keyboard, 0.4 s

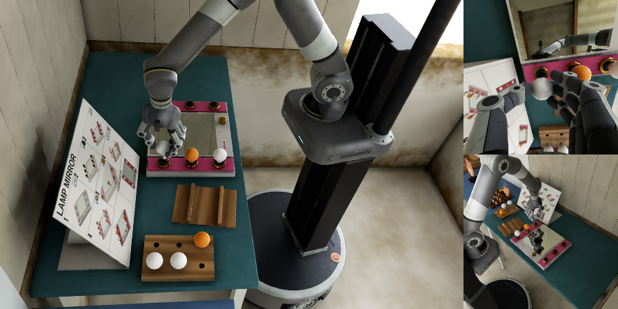R -120 955 904, 0 100 0, 100 0 -10, 40, tips 0 -31 177, 30 26 178, 0 33 179, -30 25 178. Base. Camera 1923, 8 73 68, 99 -11 0

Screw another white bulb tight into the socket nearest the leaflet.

> a1 f12 w2 q2 x15 thumb 0 -1 0
